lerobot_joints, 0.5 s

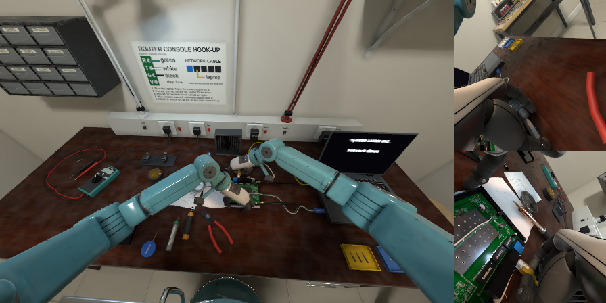R joints 62 18 -68 70 71 -50 -50, 563 -24 765, 23 -3 -97, 8 100 -1, 0, tips 18 34 107, 18 58 108, 6 41 64. L joints 44 16 -56 93 64 -73 -46, 402 -17 766, 0 0 -100, 16 99 0, 46, tips 16 -17 124, 21 -77 126, 4 -78 125. Torso joints 270. Base. Head 3 47. Camera 163 5 1324, 68 4 -73, 6 -100 0
{"right_j1.pos": 61.7, "right_j2.pos": 18.1, "right_j3.pos": -67.9, "right_j4.pos": 70.4, "right_j5.pos": 71.0, "right_j6.pos": -50.5, "right_j7.pos": -49.8, "right_grip.pos": 0, "right_thumb_x.pos": 18.2, "right_thumb_y.pos": 34.0, "right_thumb_z.pos": 106.9, "right_index_x.pos": 18.3, "right_index_y.pos": 57.7, "right_index_z.pos": 108.0, "right_middle_x.pos": 5.5, "right_middle_y.pos": 40.6, "right_middle_z.pos": 63.9, "left_j1.pos": 44.3, "left_j2.pos": 16.1, "left_j3.pos": -55.9, "left_j4.pos": 92.7, "left_j5.pos": 63.9, "left_j6.pos": -73.5, "left_j7.pos": -45.9, "left_grip.pos": 48, "left_thumb_x.pos": 15.6, "left_thumb_y.pos": -16.5, "left_thumb_z.pos": 124.3, "left_index_x.pos": 21.1, "left_index_y.pos": -76.9, "left_index_z.pos": 125.5, "left_middle_x.pos": 4.0, "left_middle_y.pos": -77.6, "left_middle_z.pos": 125.1, "t1.pos": 269.6, "forward.pos": 0.0, "left.pos": 0.0, "turn_left.pos": 0.0, "pan.pos": 3.5, "tilt.pos": 46.7}

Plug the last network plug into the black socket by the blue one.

{"right_j1.pos": 61.3, "right_j2.pos": 19.3, "right_j3.pos": -67.9, "right_j4.pos": 72.6, "right_j5.pos": 70.4, "right_j6.pos": -50.7, "right_j7.pos": -48.7, "right_grip.pos": 0, "right_thumb_x.pos": 19.8, "right_thumb_y.pos": 51.7, "right_thumb_z.pos": 97.2, "right_index_x.pos": 22.4, "right_index_y.pos": 41.2, "right_index_z.pos": 96.8, "right_middle_x.pos": 5.5, "right_middle_y.pos": 40.5, "right_middle_z.pos": 63.9, "left_j1.pos": 44.3, "left_j2.pos": 16.1, "left_j3.pos": -55.9, "left_j4.pos": 92.7, "left_j5.pos": 63.9, "left_j6.pos": -73.5, "left_j7.pos": -45.9, "left_grip.pos": 48, "left_thumb_x.pos": 15.8, "left_thumb_y.pos": -16.4, "left_thumb_z.pos": 124.3, "left_index_x.pos": 21.1, "left_index_y.pos": -77.1, "left_index_z.pos": 125.5, "left_middle_x.pos": 4.1, "left_middle_y.pos": -77.7, "left_middle_z.pos": 125.2, "t1.pos": 269.6, "forward.pos": -0.1, "left.pos": -0.2, "turn_left.pos": 0.0, "pan.pos": 3.3, "tilt.pos": 46.7}
